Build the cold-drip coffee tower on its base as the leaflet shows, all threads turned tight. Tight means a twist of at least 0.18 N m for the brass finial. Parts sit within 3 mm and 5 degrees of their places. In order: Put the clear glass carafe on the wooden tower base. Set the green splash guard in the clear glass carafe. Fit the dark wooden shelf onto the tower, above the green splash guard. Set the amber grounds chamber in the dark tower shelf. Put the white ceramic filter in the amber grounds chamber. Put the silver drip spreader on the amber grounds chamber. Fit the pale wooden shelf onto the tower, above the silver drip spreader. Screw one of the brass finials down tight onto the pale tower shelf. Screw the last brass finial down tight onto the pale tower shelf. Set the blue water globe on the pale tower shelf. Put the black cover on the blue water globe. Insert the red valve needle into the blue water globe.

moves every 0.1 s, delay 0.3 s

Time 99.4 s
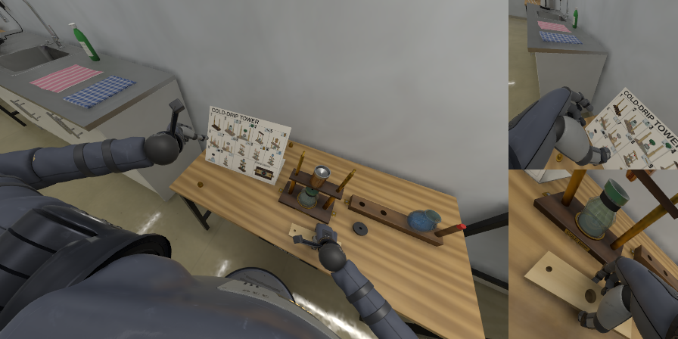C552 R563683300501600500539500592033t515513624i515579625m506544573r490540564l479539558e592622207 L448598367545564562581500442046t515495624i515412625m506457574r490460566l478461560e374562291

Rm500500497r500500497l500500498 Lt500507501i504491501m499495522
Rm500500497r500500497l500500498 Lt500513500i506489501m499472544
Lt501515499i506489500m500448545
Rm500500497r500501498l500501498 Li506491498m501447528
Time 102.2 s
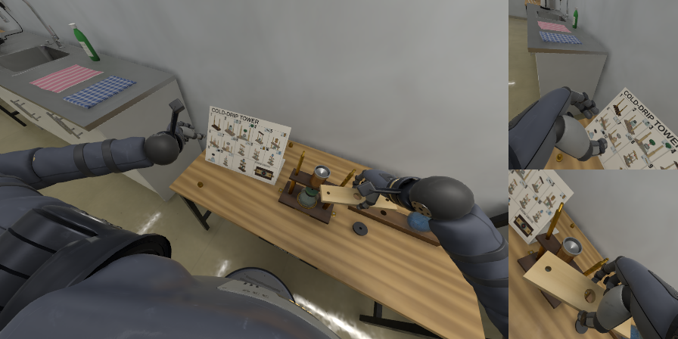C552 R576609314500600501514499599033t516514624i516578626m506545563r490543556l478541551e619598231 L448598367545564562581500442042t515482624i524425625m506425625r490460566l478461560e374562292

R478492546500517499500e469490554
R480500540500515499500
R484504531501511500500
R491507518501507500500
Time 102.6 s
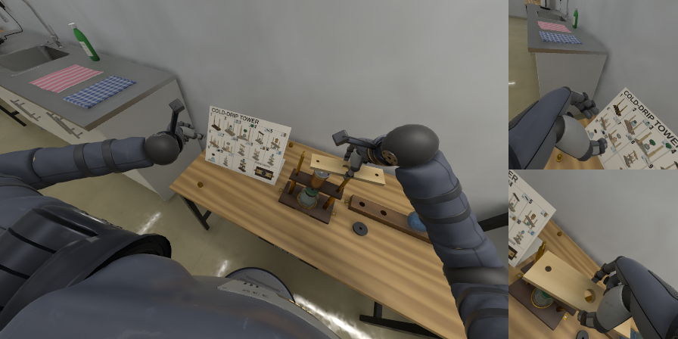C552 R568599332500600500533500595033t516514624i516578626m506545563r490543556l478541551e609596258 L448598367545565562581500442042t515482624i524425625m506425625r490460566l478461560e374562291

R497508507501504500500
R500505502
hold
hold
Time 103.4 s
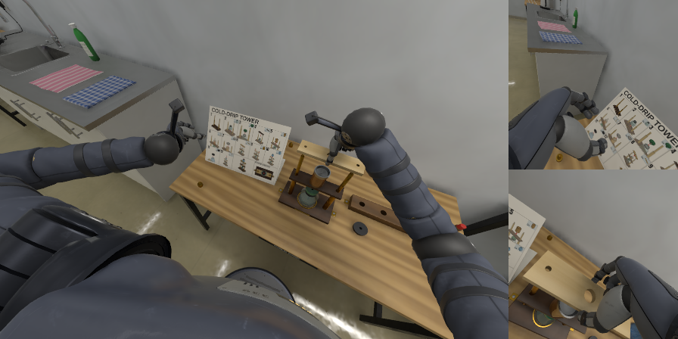C552 R562602344501600500547499588033t516514624i516578626m506545563r490543556l478541551e598594271 L448598367545564562581500442042t515482624i524425625m506425625r490460566l478461560e374562291

R501511500
R500512500
R500511499
R500508499
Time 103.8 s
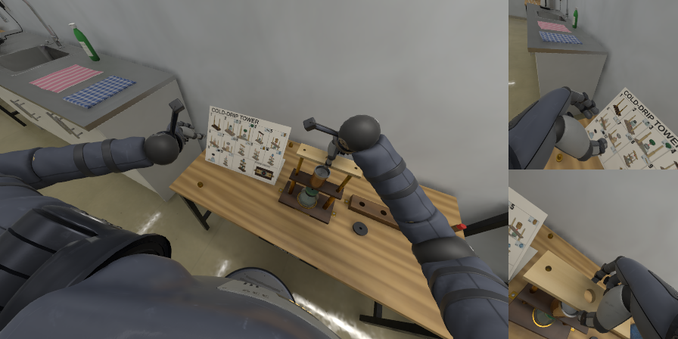C552 R562606344501600500546499589033t516514624i516578626m506545563r490543556l478541551e598596270 L448598367545564562581500442042t515482624i524425625m506425625r490460566l478461560e374562291

hold
R500501500
hold
hold
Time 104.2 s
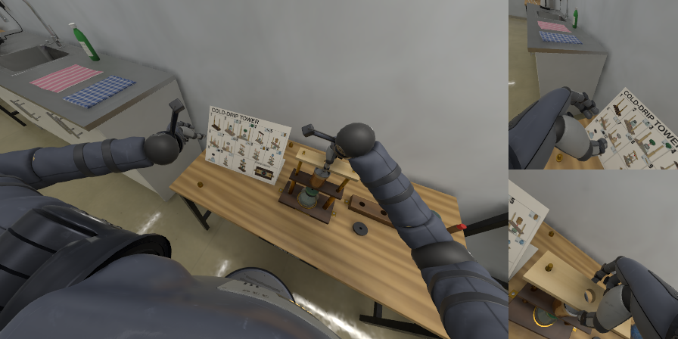C552 R562610344502600500546499589033t516514624i516578626m506545563r490543556l478541551e598598268 L448598367545565562581500442042t515482624i524425625m506425625r490460566l478461560e374562291

R500501500499500500500t501522496i501477495
Rt500508499i500492499
Rt500499500i500501500
Rt500498500i501502500
Rt500497500i501503500
R500498500t500496500i500504500
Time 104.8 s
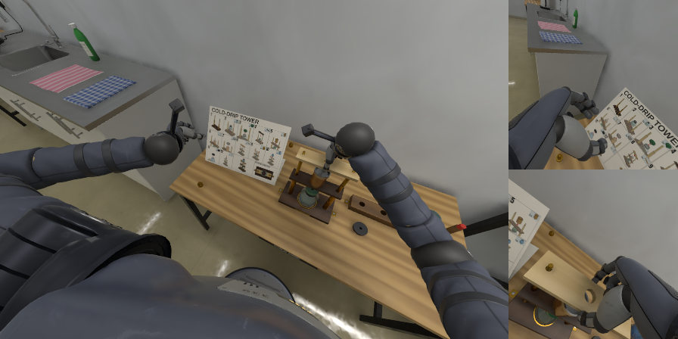C552 R562610344502600500546500589034t516513624i516578625m506545563r490543556l478541551e598598268 L448598367545564562581500442042t515482624i524425625m506425625r490460566l478461560e374562291

R500488500t500493500i500508500m500499505r500498504l500500503
R500477500501500501500t499497500i499505500m500498507r500499503l500499503
R503473502502500504500t499497500i499504500m500498508r500498507l501498506
R506477503504501508500m500500506r500500504l500499503
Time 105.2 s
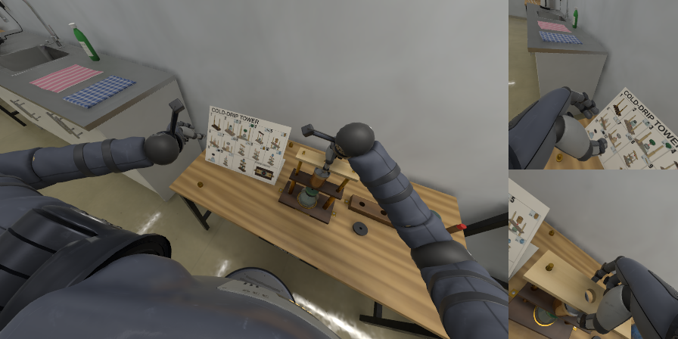C552 R562610344502600499546500589040t516509624i516583626m506545563r490543556l478541551e598597269 L448598367545565562581500442042t515482624i524425625m506425625r490460566l478461560e374562291

R511486500506502511500m500501505r500500504l500500503
R515494495507504513500r500500502l500500502
R518496487508508512500r500500502e513511474
R519496481507511511500r500500502
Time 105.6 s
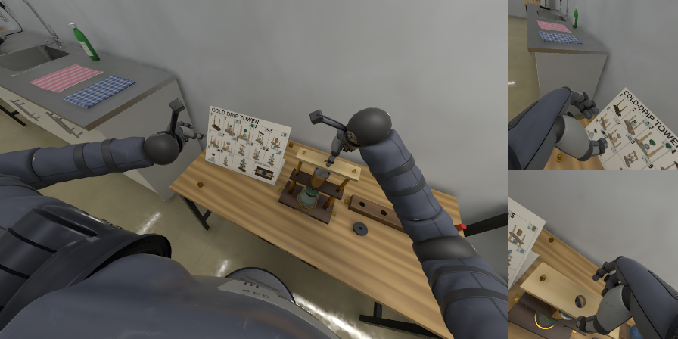C552 R563600345495600503546500589045t515505624i515588626m506543571r490541562l478540556e599595270 L448598367545564562581500442042t515482624i524425625m506425625r490460566l478461560e375562291

R519496477507513510500r500500502l501500501
R518496475507514509500r500499501
R518495474507514508500r500499501
R519496474507514507500l500499501
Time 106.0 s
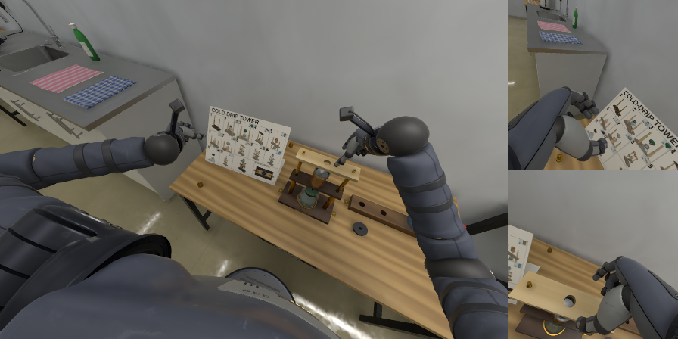C552 R569598340479597515556499583046t515505624i515588626m506544574r490541564l478540558e604600260 L448599367545564562581500442042t515482624i524425625m506425625r490460566l478461560e374562291

R518501475507514507500
R516506477507514507500
R513513480508513506500
R512520483509513506500
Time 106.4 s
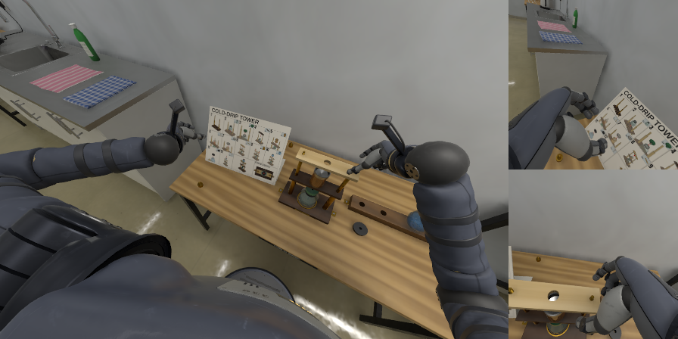C552 R577596330472591531572499569046t515505624i515588626m506544574r490540566l479539559e607606247 L448599367545564562581500442042t515482624i524425625m506425625r490460566l478461560e374562291

R510529486510513506500e489517451
R508537489510513506500e484517449
R505544494511512506500e476517450
R503549498511510505500
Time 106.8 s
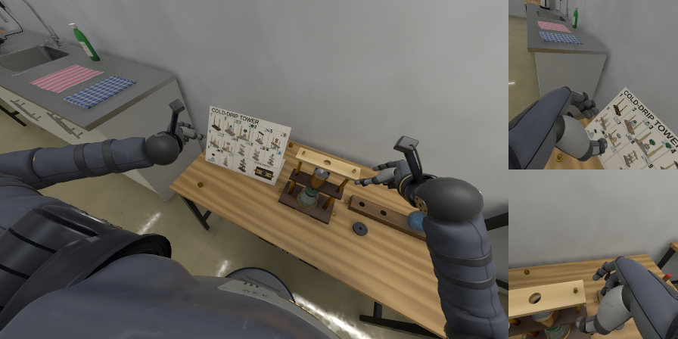C552 R584601322471583547585499553046t515505624i515588626m506544574r490540566l478539560e605613230 L448599367545565562581500442042t515482624i524425625m506425625r490460566l478461560e374562291

R500546500509508503500
R499539501507506503500
R499532502506504502500
R499525502504503501500e485505490
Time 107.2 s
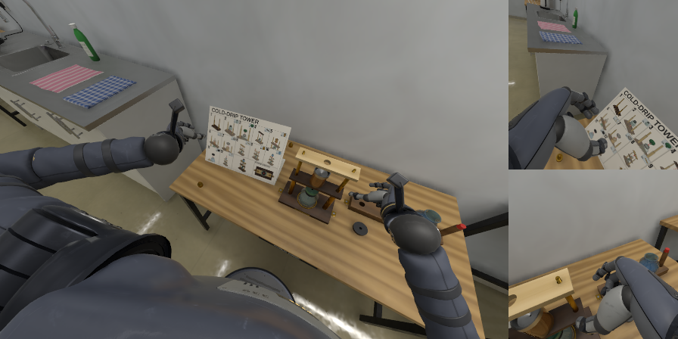C552 R586621320474571566593500537046t515505624i515588626m506544574r490540566l478539560e593621206 L448598367545564562581500442042t515482624i524425625m506425625r490460566l478461560e374562292

R499514501502502501500e493502496
hold
hold
hold
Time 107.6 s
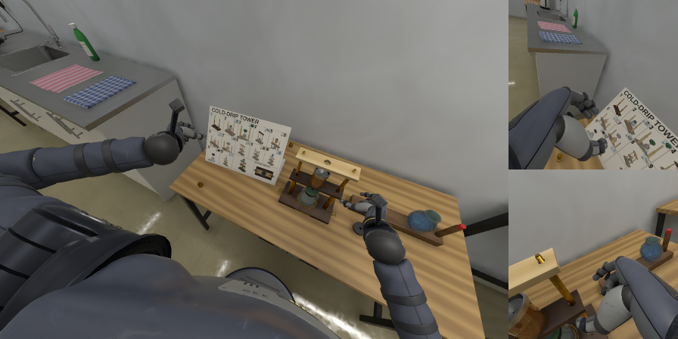C552 R586632321476565572595500532046t515505624i515588626m506544574r490540566l478539560e586623201 L448598367545564562581500442042t515482624i524425625m506425625r490460566l478461560e374562291

hold
hold
R501499501
hold
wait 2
